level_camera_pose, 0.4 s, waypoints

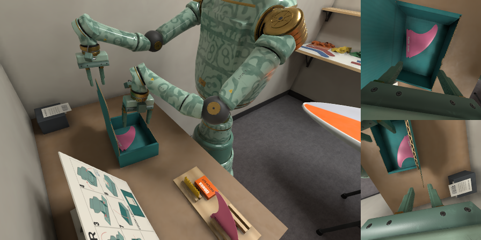R -319 398 718, 1 100 -4, -87 -1 -49, 34. L -142 513 608, -13 99 -7, 86 15 48, 90. Base. Camera 1422, 5 62 78, 100 -8 0
R420599429501600496413499451034 L465628402487599493586515548090 B500500500

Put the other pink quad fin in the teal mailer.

L488620371489599494587513548090
